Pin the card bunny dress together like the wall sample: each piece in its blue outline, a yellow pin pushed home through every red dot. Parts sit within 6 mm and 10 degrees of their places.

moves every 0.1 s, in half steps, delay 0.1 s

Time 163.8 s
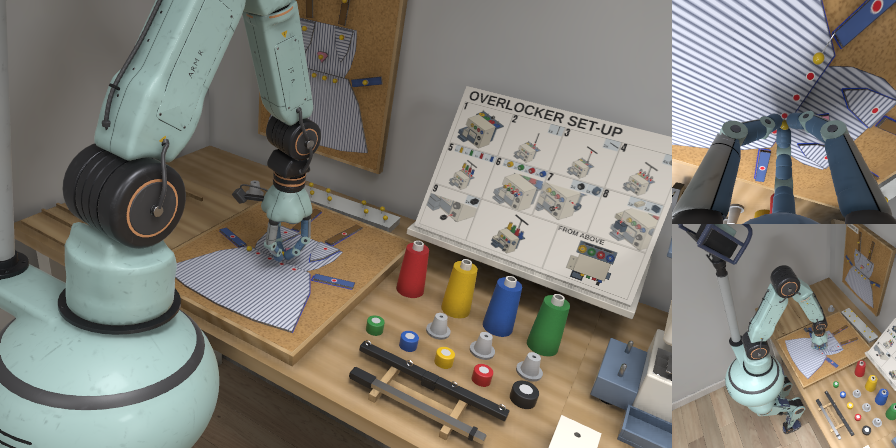C530 R485660499498600504552498585006t500489646i511506646m491505646e464518469

hold
R500502500
hold
hold
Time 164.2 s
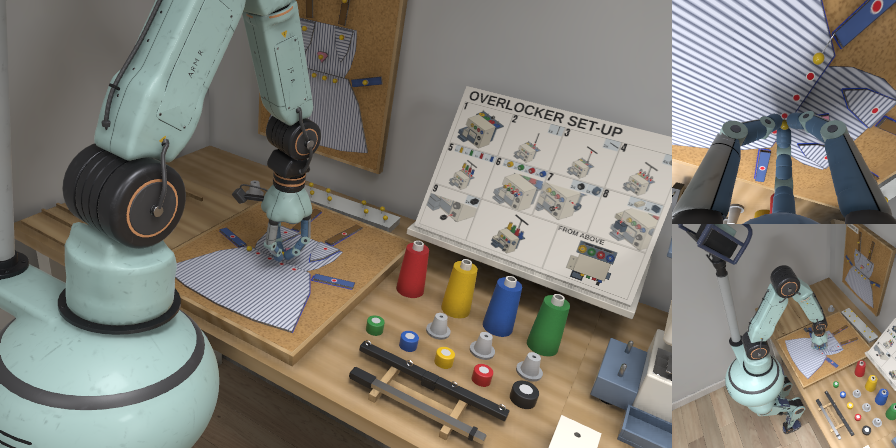C530 R485660499498600504552498585006t500489646i511506646m491505646e464518469

hold
Rt500505498i494496497m505498498
Rt500499500i499500500m501500500
Rt500498500i501501500m499501500
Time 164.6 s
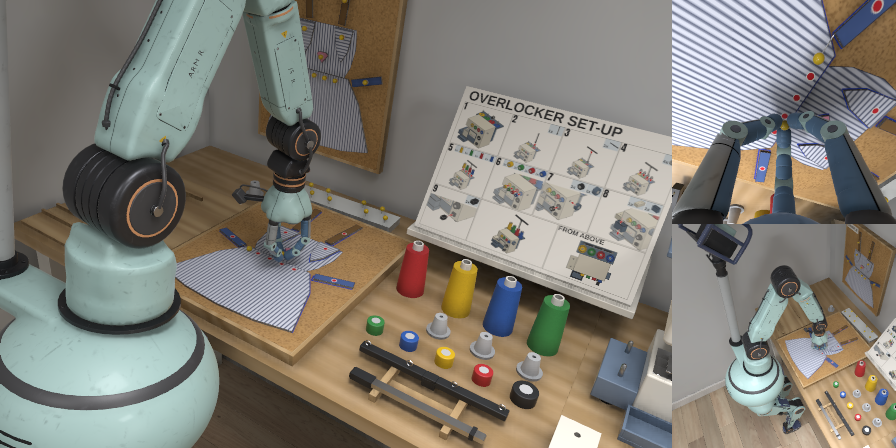C530 R485660499498600504552498585007t500489647i511507647m491505646e464518469

Rt500499500
hold
R500498500
R500496500
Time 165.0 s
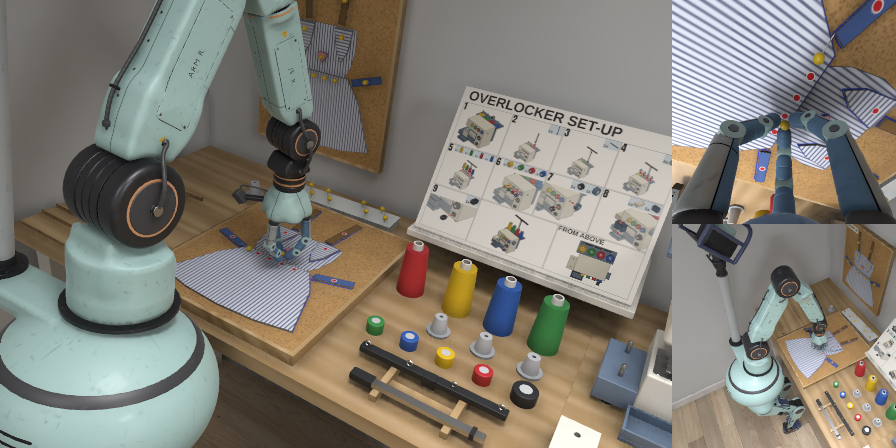C530 R485660499498600504552498585010t500487647i513508647m490506646e464518469

R500496500
R500496500i499499499
Rt500501499
hold
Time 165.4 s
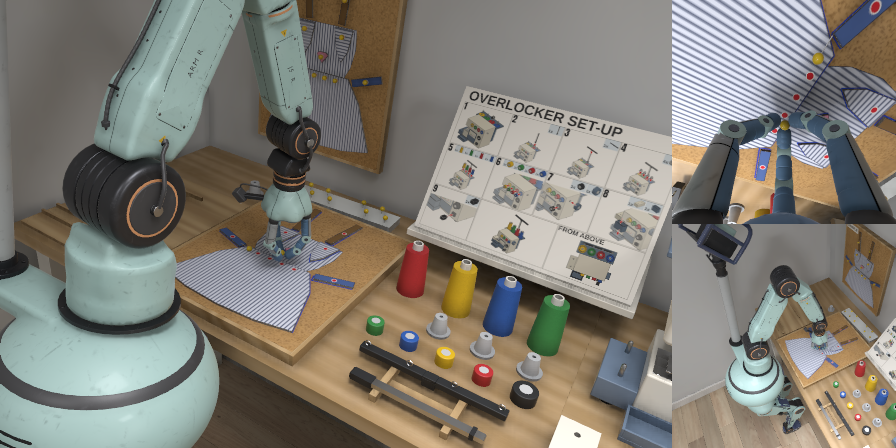C530 R485659499498600504552498585010t500487647i512508646m490506646e463518468

hold
hold
hold
R499502502m501499499
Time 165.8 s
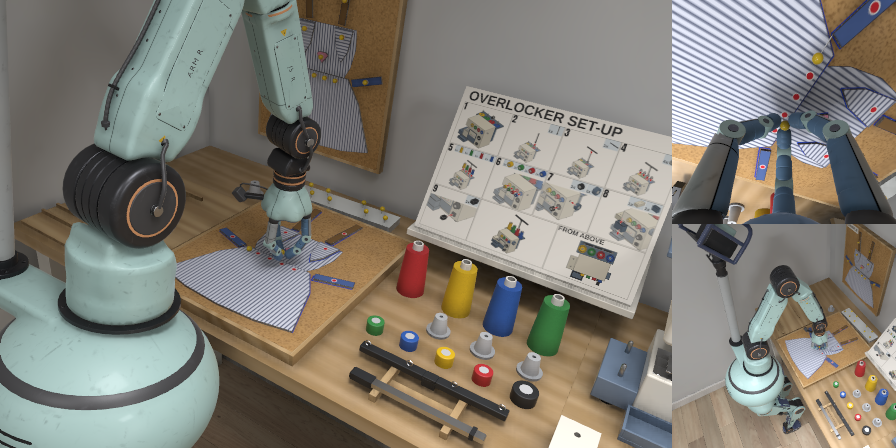C530 R485659499498600504552498585010t500488646i512508646m490506646e463518468

R499502504t500504498i495497497m505497497
R499502504t500507497i491494495m509495495
R499504502t500508496i490494494m510494494
Rm509495495
